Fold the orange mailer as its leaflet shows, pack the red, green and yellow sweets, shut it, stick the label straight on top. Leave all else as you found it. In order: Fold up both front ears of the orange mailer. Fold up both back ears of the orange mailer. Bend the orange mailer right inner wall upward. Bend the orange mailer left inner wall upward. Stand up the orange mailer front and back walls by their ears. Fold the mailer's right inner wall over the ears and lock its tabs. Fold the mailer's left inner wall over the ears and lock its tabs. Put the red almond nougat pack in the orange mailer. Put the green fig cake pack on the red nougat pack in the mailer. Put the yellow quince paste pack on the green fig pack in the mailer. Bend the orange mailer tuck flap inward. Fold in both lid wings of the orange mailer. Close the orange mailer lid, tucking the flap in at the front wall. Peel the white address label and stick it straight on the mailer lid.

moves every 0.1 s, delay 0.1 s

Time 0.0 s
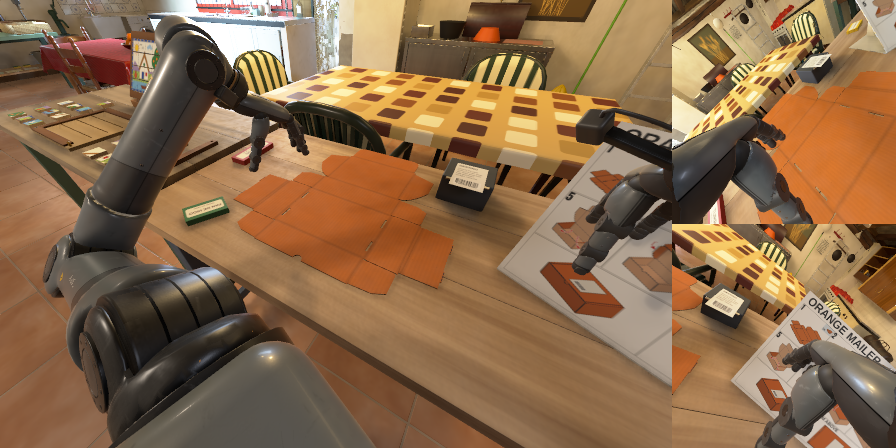C543 R587558306500600501575499566096t517487622i529606624m506607625r482607621e613531214 L472563371500600500425500434096t517513622i529394623m506393625r482393621e409577309 E549543

hold
R500499500 L500499500
R500495500e500496500 L500495500e500496500
R500491500e500491500 L500491500e500491500
R500487499e500486500 L500486499e500486499
R500483499e500482500 L500483499e500482499
R500478500e500479500 L500479500e500479500
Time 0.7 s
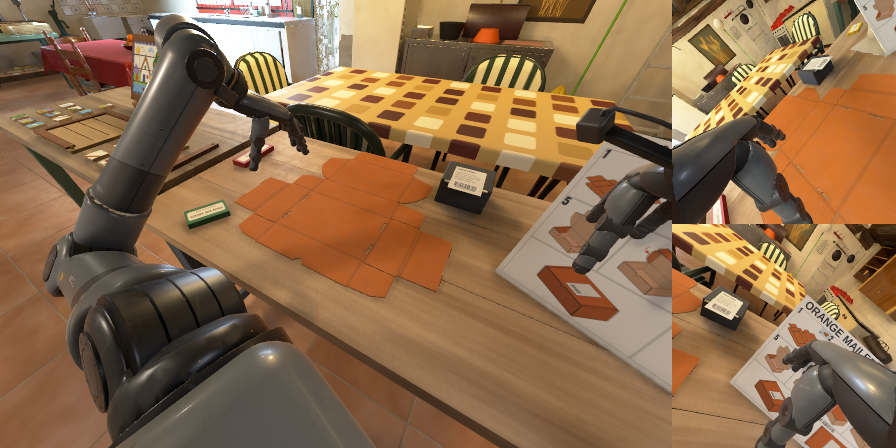C543 R587558305500600501575499566096t517487622i529606624m506607625r482607621e613530214 L472563371500600500425500434096t517513622i529394623m506393625r482393621e409576309 E549543

R500475500e499477500 L500476500e500477502
R500475500e499478500 L500475500e501478503
R500478500e500480500 L500478500e501479501
R500479500e500479500 L500478500e500479500
R500479500e500479500 L500479500e500479500
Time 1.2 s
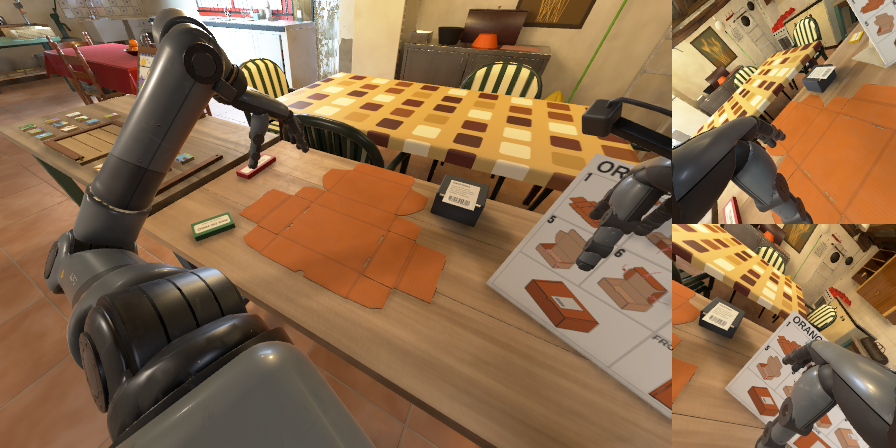C543 R587556306500600501575499566096t517487622i529606624m506607625r482607621e613529214 L472562371500600500425500434096t517513622i529394623m506393625r482393621e409575310 E549543

R500478500e500479500 L500479500e500479500
R500479500e500479500 L500479500e500479500
R500480500e500479500 L500479500e500480499
R500479499e500479499 L500479499e500479499
R500478499e500479500 L500478499e500479500
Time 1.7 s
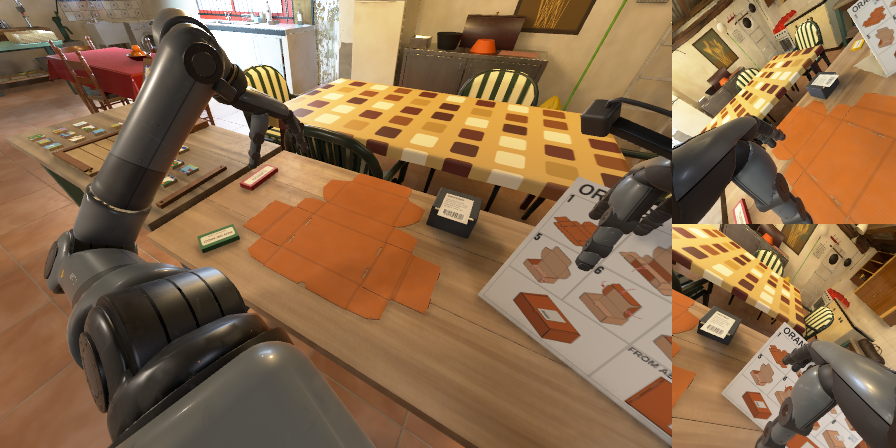C543 R587556306500600501575499566096t517487622i529606624m506607625r482607621e613529214 L472561371500600500425500434096t517513622i529394623m506393625r482393621e409575310 E549543

R500479500e500479500 L500479500e500479500
R500479500e500479500 L500479500e500479500
R500480500e500480500 L500480500e500480499
R500479500e500479500 L500480500e500479499
R500479500e500478500 L500479500e500478499
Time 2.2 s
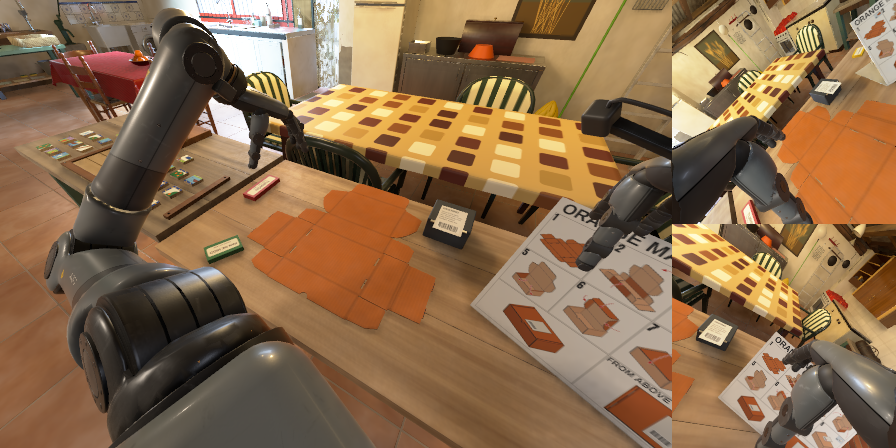C543 R587556305500600501575499566096t517487622i529606624m506607625r482607621e613529214 L472562371500600500425500434096t517513622i529394623m506393625r482393621e409576310 E549543

R500477500e500477500 L500477500e500477500
R500478500e500478500 L500477499e500478500
R500478500e500478500 L500478499e500478500
R500478499e500478500 L500478500e500478500
R500477499e500478500 L500477500e500477500
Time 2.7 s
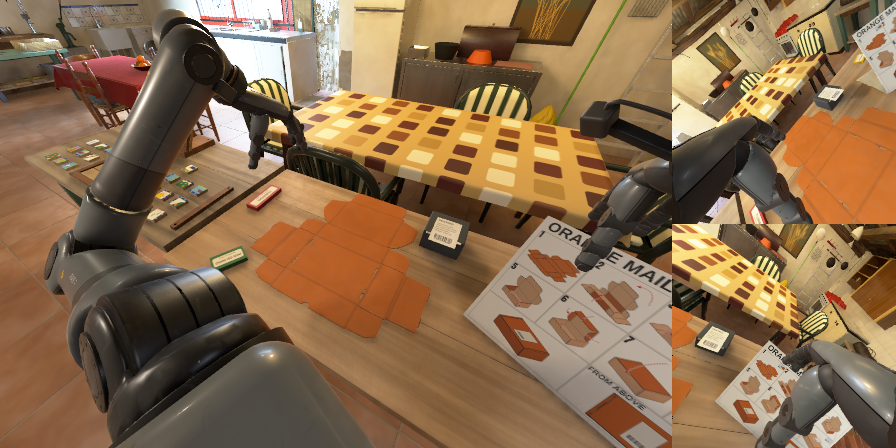C543 R587556306500600501575499566096t517487622i529606624m506607625r482607621e613529214 L472562371500600500425500434096t517513622i529394623m506393625r482393621e409575310 E549543

R500478500e500478500 L500478500e500478500
R500479500e500478500 L500479500e500479500
R500480500e500479500 L500480500e500479500
R500482500e500480499 L500482500e500481499
R500485500e501482499 L500485500e499483497
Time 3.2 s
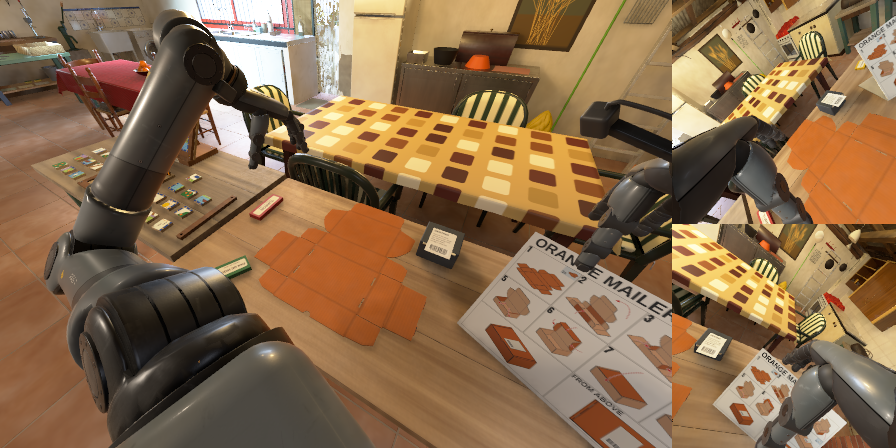C543 R587557306500600501575499566096t517487622i529606624m506607625r482607621e613529214 L472562371500600500425500434096t517513622i529394623m506393625r482393621e409576310 E549543

R500490500e501488500 L500490499e499488497
R500495500 L500495499
hold
hold
hold
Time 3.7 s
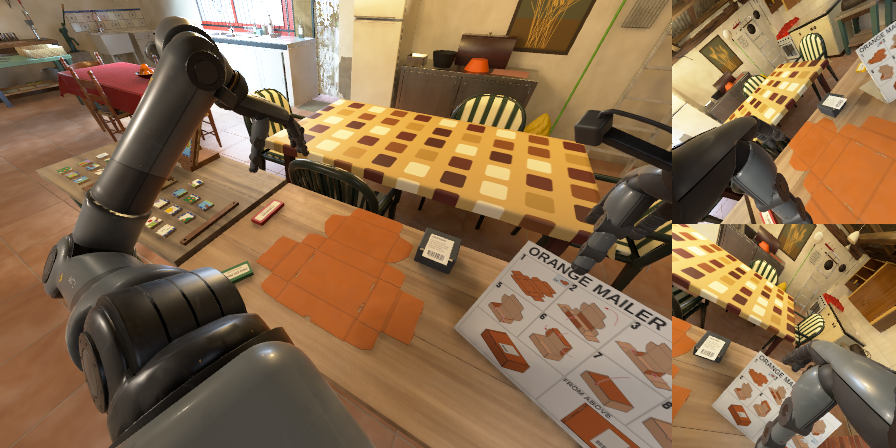C543 R587558306500600501575499566096t517487622i529606624m506607625r482607621e613531214 L472563371500600500425500434096t517513622i529394623m506393625r482393621e408578309 E549543

hold
R500499499
L500499500 B500500498
B499500492
B498500483
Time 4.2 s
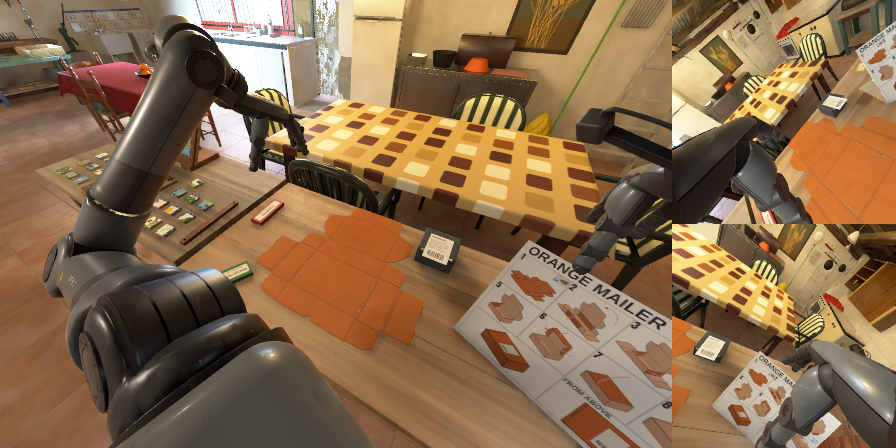C543 R587558306500600501575499566096t517487622i529606624m506607625r482607621e613531214 L472563371500600500425500434096t517513622i529394623m506393625r482393621e409577309 E549543

B498500473
R501499498 L502499499 B497500464
B496500456
B496500449
R501500499 B495500443
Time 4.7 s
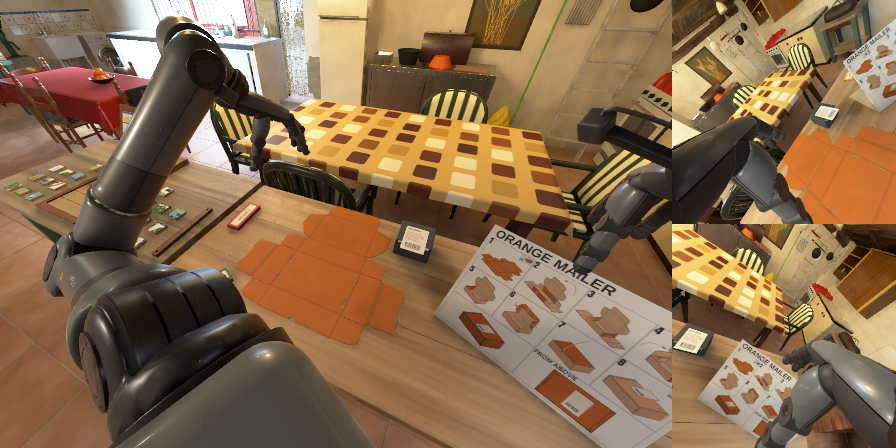C543 R587558305500600501575499566096t517487622i529606624m506607625r482607621e613531213 L472563371500600500425500434096t517513622i529394623m506393625r482393621e409577310 E549543

B494500438
L501499499 B494500432
B494500427
B493501422
B493501419
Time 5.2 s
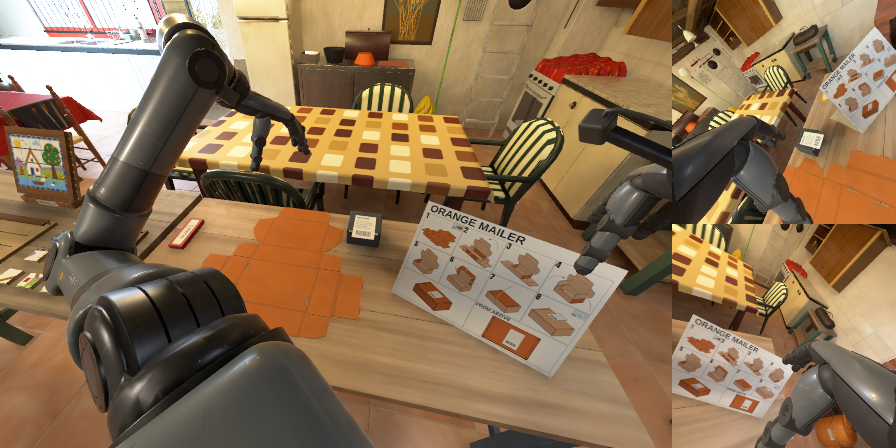C543 R587558305500600501575499566096t517487622i529606624m506607625r482607621e613531213 L472563371500600500425500434096t517513622i529394623m506393625r482393621e409577310 E549543

B493501418
R500499498 B493501418
B493501418
B493501418
B493501420
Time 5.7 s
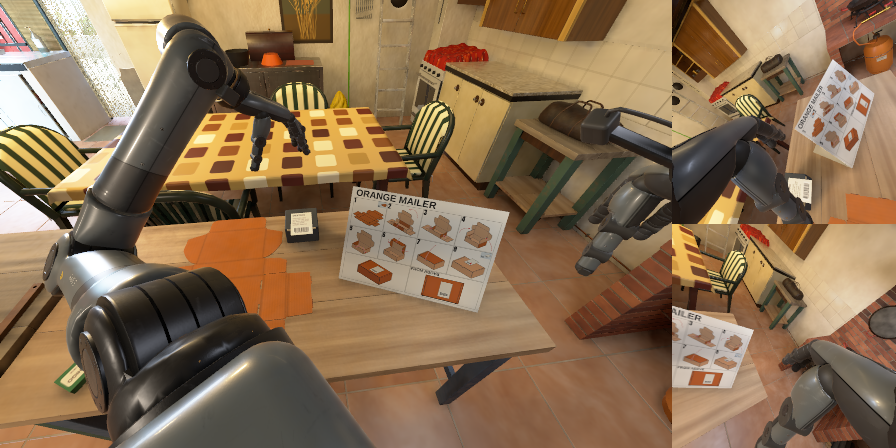C543 R587558305500600501575499566096t517487622i529606624m506607625r482607621e613531213 L472563371500600500425500434096t517513622i529394623m506393625r482393621e409577310 E549543

B493501424
R499500500 B493501428
B494501434
L499500500 B495500439
B495500446
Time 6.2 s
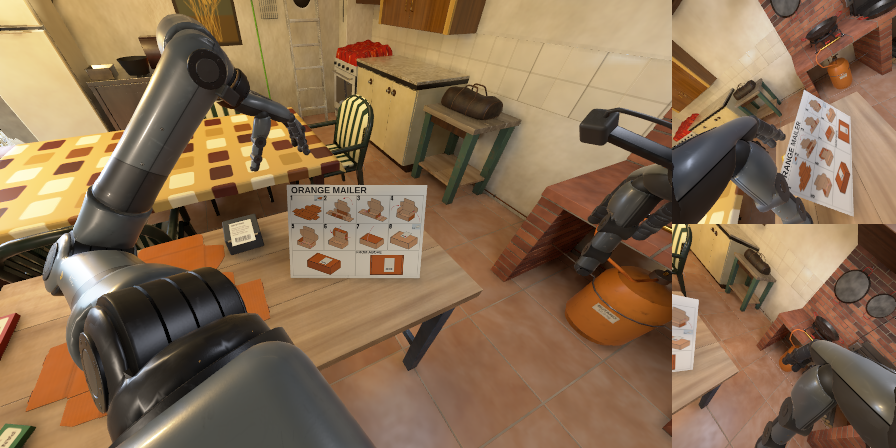C543 R587558305500600501575499566096t517487622i529606624m506607625r482607621e613531213 L472563371500600500425500434096t517513622i529394623m506393625r482393621e409577310 E549543

R500500501 B496500452
L499500500 B497500459
R499499501 B497500467
L499500500 B498500477
L498500500 B499500486
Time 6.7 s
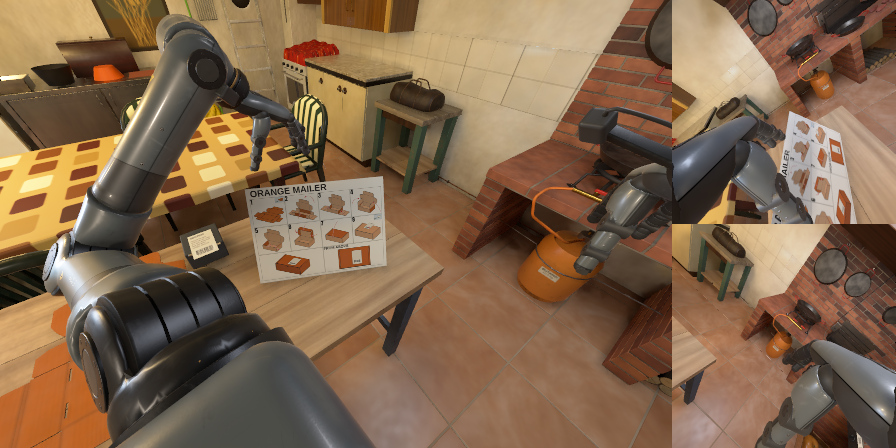C543 R587558305500600501575499566096t517487622i529606624m506607625r482607621e613531214 L472563371500600500425500434096t517513622i529394623m506393625r482393621e408577310 E549543

R499500501 L498500500 B499500494
B494500505
R499500500 B483500518
B470499533
R493497496 L493498496 B458498546
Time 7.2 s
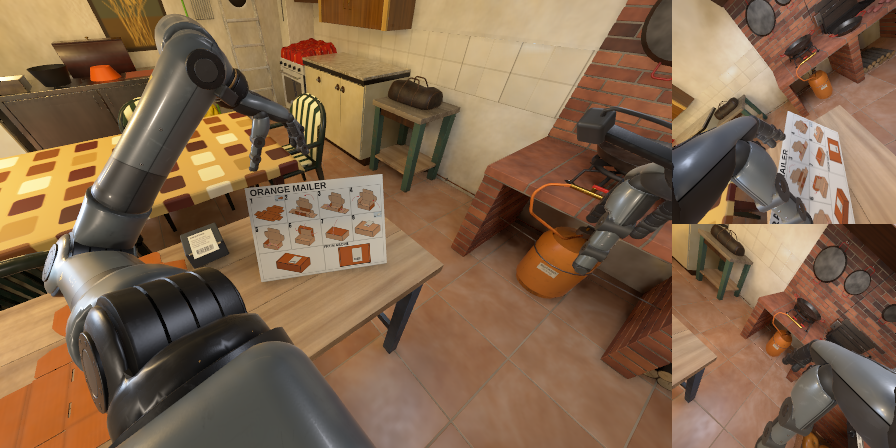C543 R586559305500600500575500566096t517487622i529606623m506607625r482607621e611531212 L471563371499600499425499434096t517513622i529394623m506393625r482393621e406577308 E549543

B449497556
R494497498 L493499497 B442497561
B438496563
B437496564
B439496562
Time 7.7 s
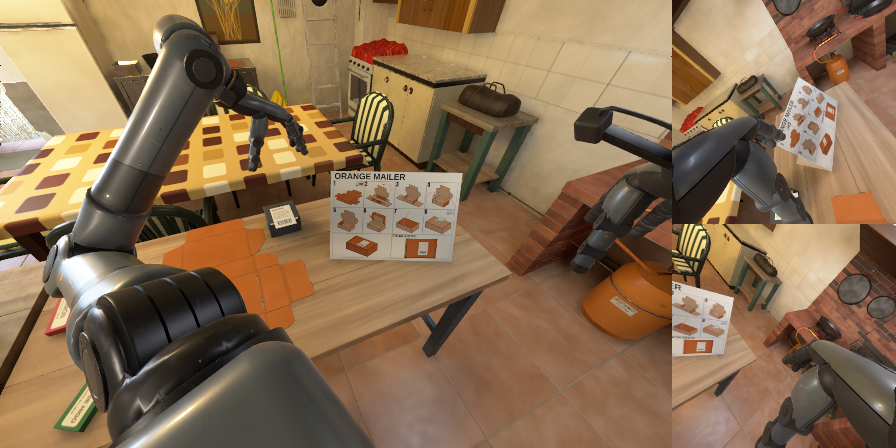C543 R587558306500600501575499566096t517487622i529606623m506607625r482607621e613531214 L471563371500600500425500434096t517513622i529394623m506393625r482393621e409577309 E549543

B444497556
B452498548
B462498538
R506502501 L506500501 B473499527
B487499512
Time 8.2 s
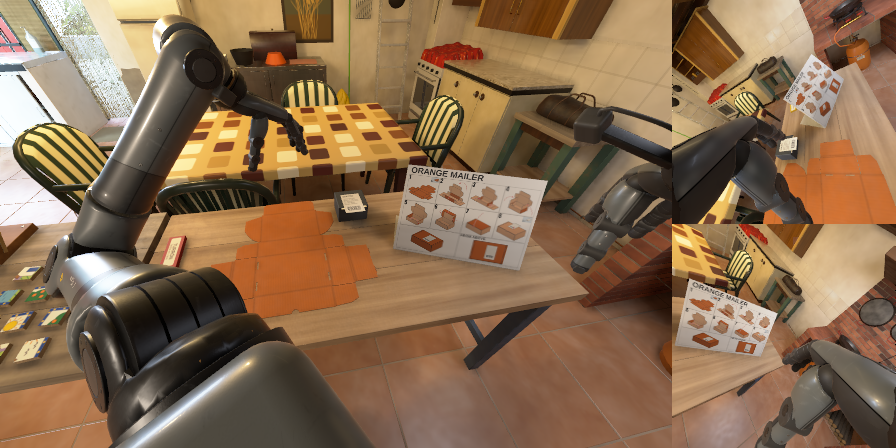C543 R587557306501600501575499566096t517487622i529606623m506607625r482607621e614531215 L471563371501600500425501434096t517513622i529394623m506393625r482393621e410578310 E549543

R505502501 L506501502 B498500503
B503500508
B505500520
B507500533
R496498500 L495500500 B509500542
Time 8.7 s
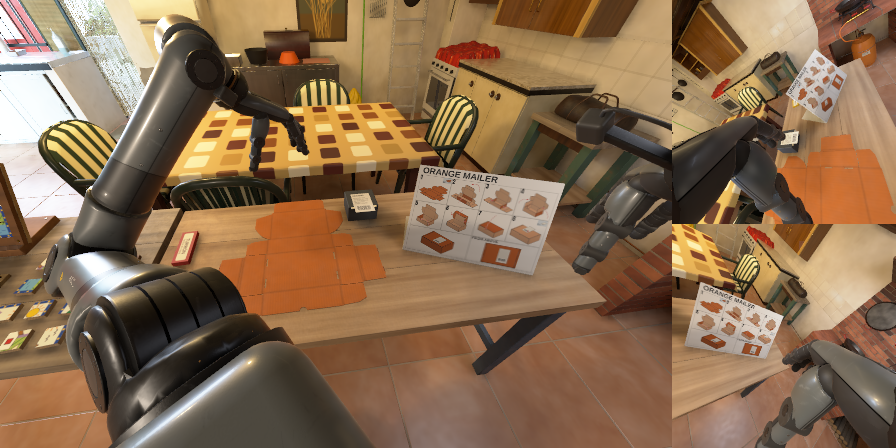C543 R587558306500600501575499566096t517487622i529606623m506607625r482607621e612531214 L471563371500600500425500434096t517513622i529394623m506393625r482393621e408577310 E549543

B511500550
R500500502 B513500557
B514501563
R501501501 L501500500 B516501569
B517501574
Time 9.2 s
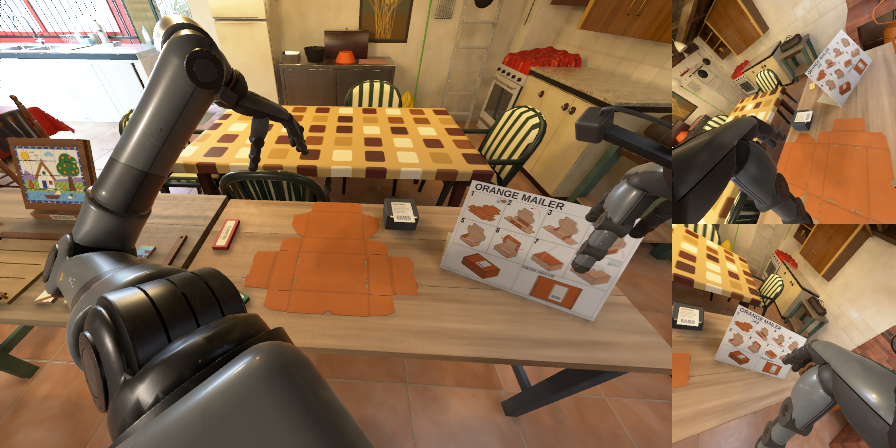C543 R587558306500600501575499566096t517487622i529606623m506607625r482607621e612531214 L471563371500600500425500434096t517513622i529394623m506393625r482393621e408577309 E549543

L497500500 B518501578
B518501581
B519501583
B519501583
B519501583
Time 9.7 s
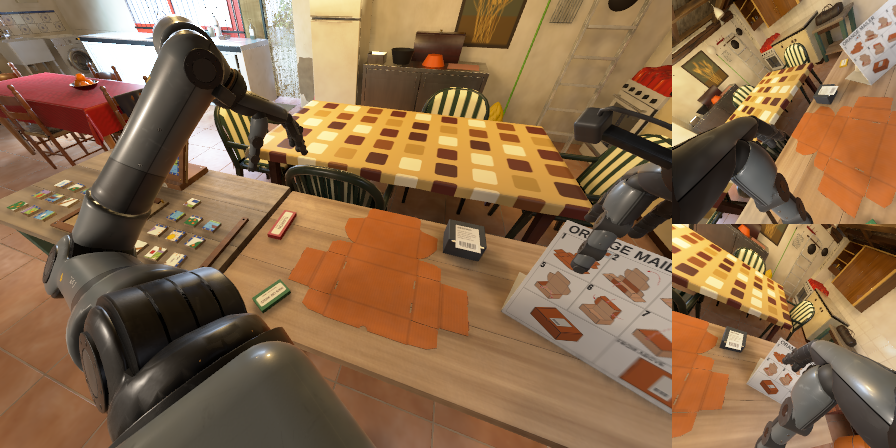C543 R587558306500600501575499566096t517487622i529606623m506607625r482607621e613531214 L471563371500600500425500434096t517513622i529394623m506393625r482393621e408578309 E549543

B518501581
B518501577
B517501571
B515501566
L501499499 B513501560
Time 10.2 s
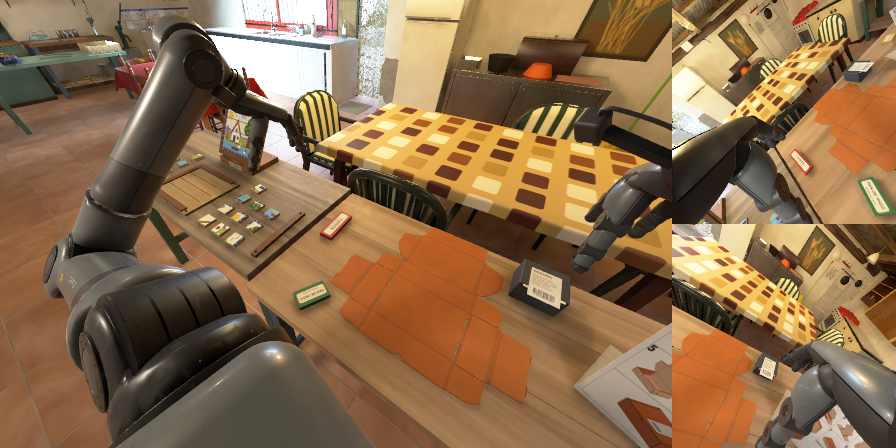C543 R587558306500600501575499566096t517487622i529606623m506607625r482607621e613531214 L471563371500600500425500434096t517513622i529394623m506393625r482393621e408578309 E549543

B512501551
B510501542
L501500499 B508501532
R501500498 B506501523
L501499499 B504500513
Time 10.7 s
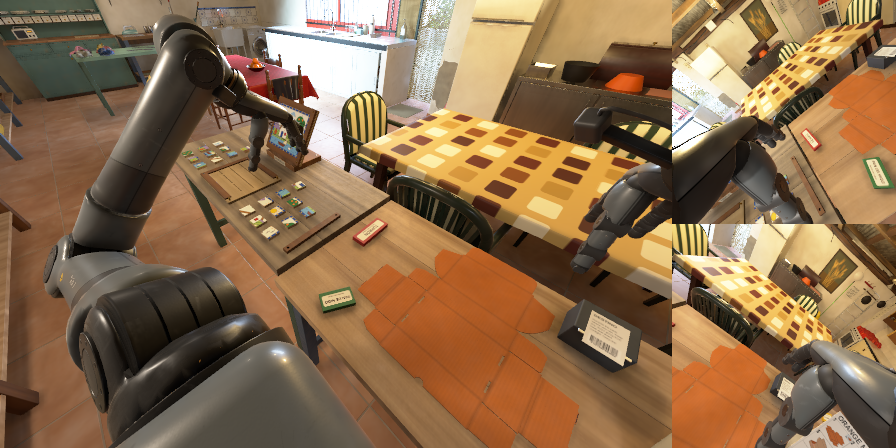C543 R587558306501600501575499566096t517487622i529606623m506607625r482607621e612531213 L471563371500600500425500434096t517513622i529394623m506393625r482393621e409578309 E549543

L502499499
hold
hold
L499500500
hold
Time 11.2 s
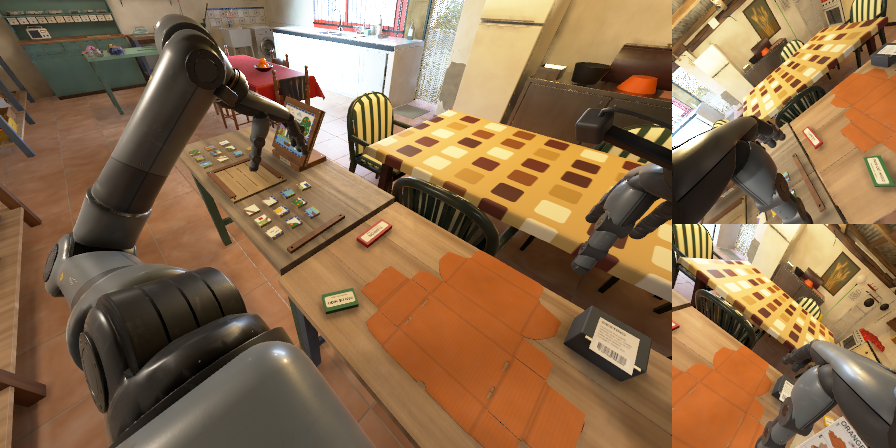C543 R587558306500600501575499566096t517487622i529606623m506607625r482607621e613531214 L472563371500600500425500434096t517513622i529394623m506393625r482393621e409577310 E549543

hold
hold
hold
E496501
E477506
E445515
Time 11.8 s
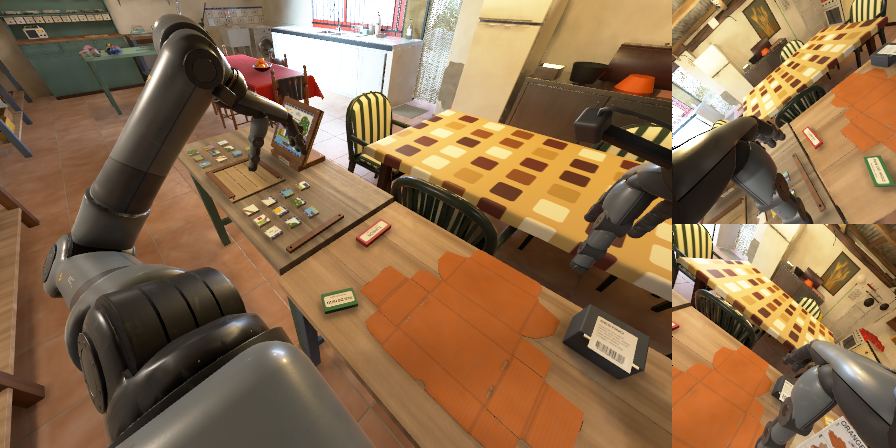C543 R585558308500600501574499568096t517487622i529606623m506607625r482607621e613531217 L468563370500600500427500432096t517513622i529394623m506393625r482393621e407577307 E547543

E411524
E387530
E379532
E390529
E417522
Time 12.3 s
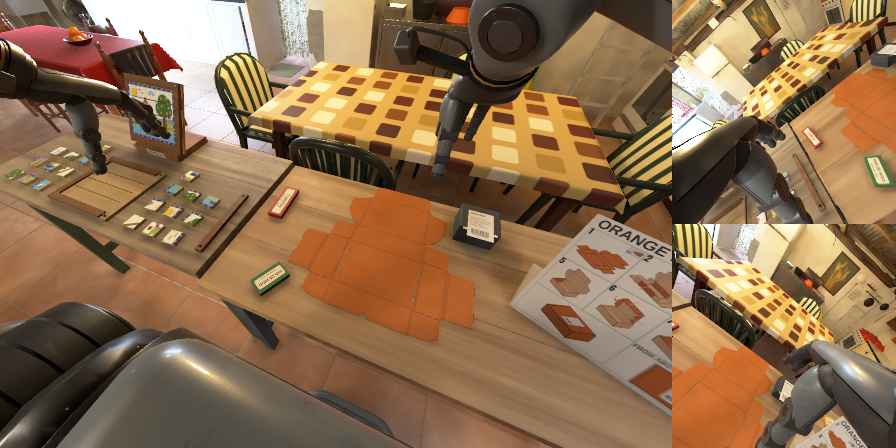C551 R532555341500600501528499596096t517487622i529606623m506607625r482607621e604528278 L400560334500600500473500404096t517513622i529394623m506393625r482393621e380574248 E516552

hold
hold
hold
hold
hold
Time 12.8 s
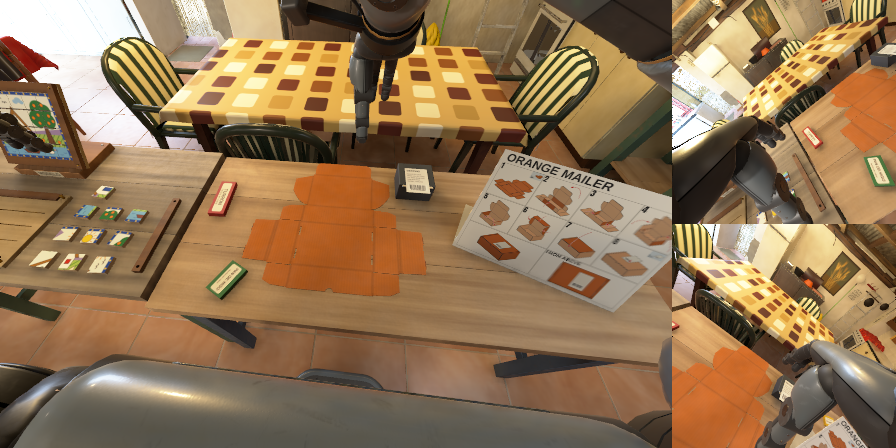C554 R513554345500600501512499599096t517487622i529606623m506607625r482607621e594527295 L384559316500600500489500401096t517513622i529394623m506393625r482393621e379574228 E506554

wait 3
R499501498499499501500
R496503496498498503500
R493506493496497505500
R491509489494496508500e504507499
R488510485492495511500e508509497
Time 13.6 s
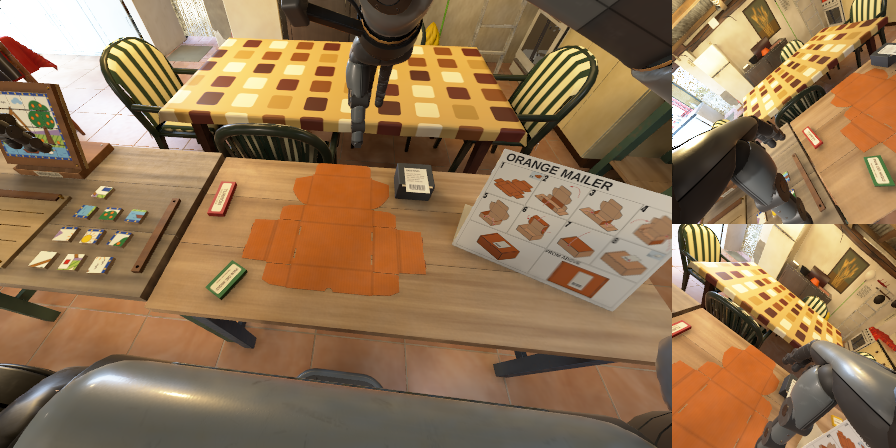C554 R510557342492600495507506600096t517487622i529606623m506607625r482607621e596529295 L384559316500600500489500401096t517513622i529394623m506393625r482393621e379574228 E506554

R485509481490494514500e509512497
R482508477488494517500e509515497
R480506473485494519500e511517496
R479501471484494522500e512521495
R479495469482495525500e514523493
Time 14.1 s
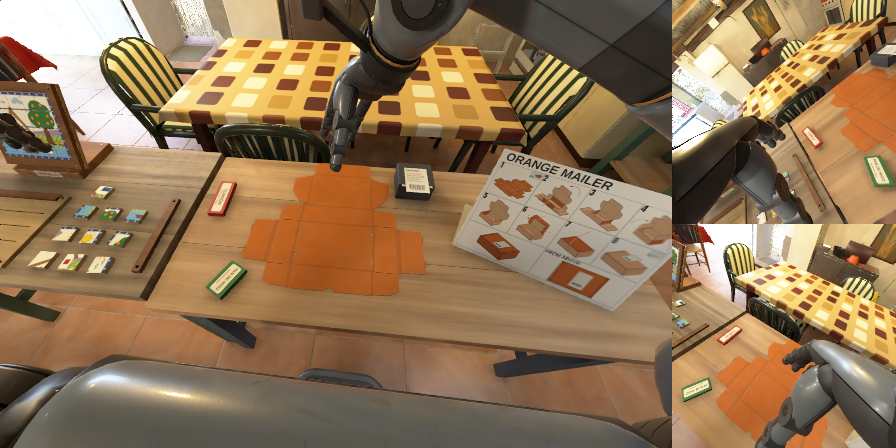C554 R499560328463588470490528595096t517487622i529606623m506607625r482607621e601538293 L384559316500600500489500401096t517513622i529394623m506393625r482393621e379574228 E506554

R480488468480496528500e516522490
R482480469479498531500e515524488
R486471473477501533500e516524487
R491463479474503534500e515525485
R498457488472506535500e517526481
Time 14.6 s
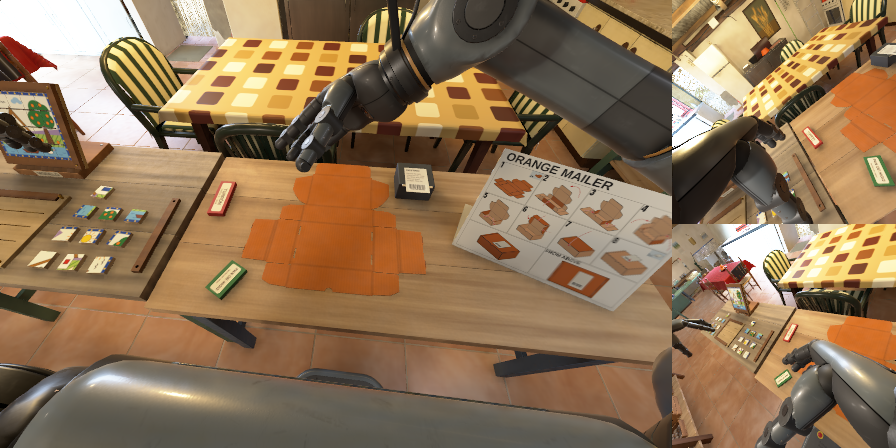C554 R489545312426537443464551578096t517487622i529606623m506607625r482607621e609550286 L384559316500600500489500401096t517513622i529394623m506393625r482393621e379574228 E506554

R506454500469509536500e515527480
R516452512467512536500e515527477
R525457525465515534500e516524474
R534465537462518532500e515522473
R542472545458518530500e513519473
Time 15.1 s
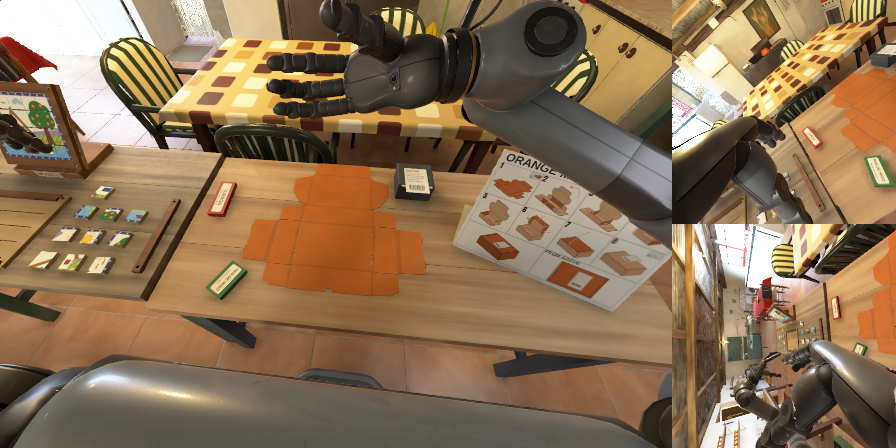C554 R498519321418453468443562554096t517487622i529606623m506607625r482607621e618562274 L384559316500600500489500401096t517513622i529394623m506393625r482393621e379574228 E506554

R546475547454515529500e511512476
R548479546452510529500e510506479
R549487544450507528500e509503481
R548497542449505528500e508501482
R546508538450504529500e507501482
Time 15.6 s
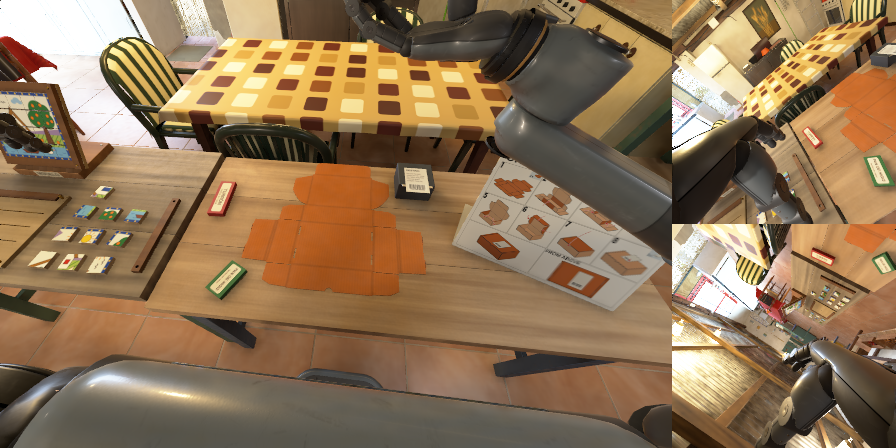C554 R525509348454423543417555510096t517487622i529606623m506607625r482607621e623565262 L384559316500600500489500401096t517513622i529394623m506393625r482393621e379574228 E506554

R542518533451503528500
R536525527450502528500
R530527522449500532500
R522526516448498536500e500509494
R515527510449498537500e498513497
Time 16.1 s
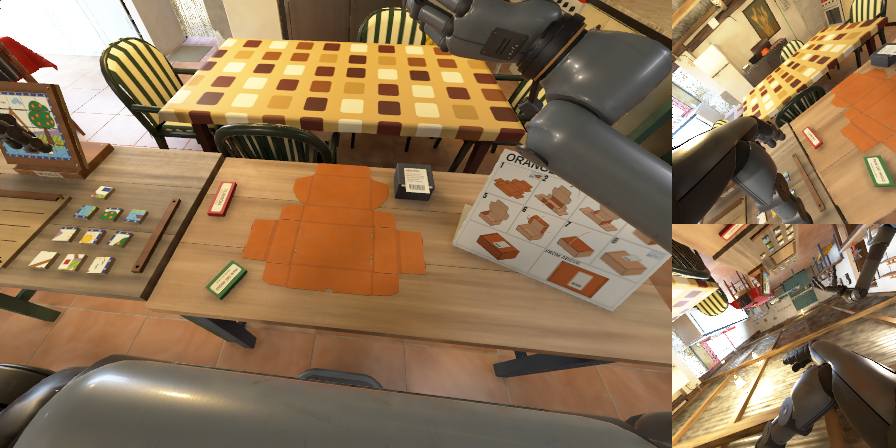C554 R545523364486477596402493484096t517487622i529606623m506607625r482607621e626565255 L384559316500600500489500401096t517513622i529394623m506393625r482393621e379574228 E506554

R511537506447498535500e497515498
R510554504445501532500
R508567499446502526500e496517496
R506570493449503520500e496514496
R503566487454503515500e496513496
